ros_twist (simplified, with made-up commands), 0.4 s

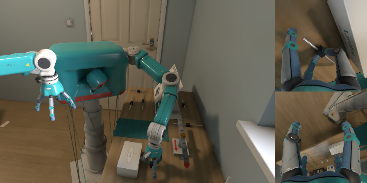R 337 -199 332, -1 0 -100, 20 98 0, 126, tips 0 -73 123, 72 0 123, 0 72 123, -72 0 123. L 524 198 23, 0 0 -100, -32 -95 0, 13, tips 0 13 122, 80 0 120, 0 -13 123, -80 0 120. Base. Camera 1049 -148 780, -79 37 -49, 39 92 5

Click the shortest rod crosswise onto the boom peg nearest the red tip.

right_twist: {linear: {x: 0.000, y: 0.000, z: 0.000}, angular: {x: 0.00, y: 0.00, z: 0.00}}
right_gripper: {position: 0.126}
right_thumb: {thumb_x: 0.000, thumb_y: 0.000, thumb_z: 0.000}
right_index: {index_x: 0.000, index_y: 0.000, index_z: 0.000}
right_middle: {middle_x: 0.000, middle_y: 0.000, middle_z: 0.000}
right_ring: {ring_x: 0.000, ring_y: 0.000, ring_z: 0.000}
left_twist: {linear: {x: 0.000, y: 0.000, z: 0.034}, angular: {x: 0.00, y: 0.00, z: 0.00}}
left_gripper: {position: 0.000}
left_thumb: {thumb_x: 0.000, thumb_y: 0.000, thumb_z: 0.000}
left_index: {index_x: 0.000, index_y: 0.000, index_z: 0.000}
left_middle: {middle_x: 0.000, middle_y: 0.000, middle_z: 0.000}
left_ring: {ring_x: 0.000, ring_y: 0.000, ring_z: 0.000}
cmd_vel: {linear: {x: 0.000, y: 0.000}, angular: {z: 0.000}}
